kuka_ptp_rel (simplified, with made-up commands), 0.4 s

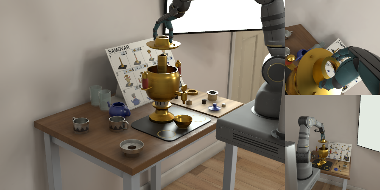R joints -24 6 -22 97 2 41 0, 534 39 364, 0 0 -100, 100 3 0, 60, tips 12 5 105, 20 78 106, 5 78 105. Torso joints 566. Base. Camera -526 1292 730, 64 -68 -35, -73 -68 -1

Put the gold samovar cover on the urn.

PTP_REL {A1 1.81, A2 3.26, A3 0.18, A4 0.65, A5 3.48, A6 -3.61, A7 -3.41}
GRIP(45.7)
